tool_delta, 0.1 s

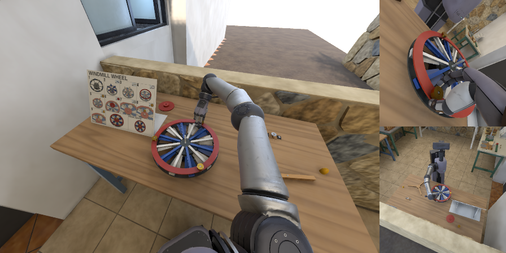R 59 452 472, 0 100 0, -49 0 -87, 30, tips 13 18 104, 20 61 105, 5 61 105, -8 34 55. Base. Head -26 46. Camera 541, 0 72 70, 100 0 0

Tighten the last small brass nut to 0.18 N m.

R500500500500500500500t500501500i500499500m500500500r500500500 B500500500 E500500
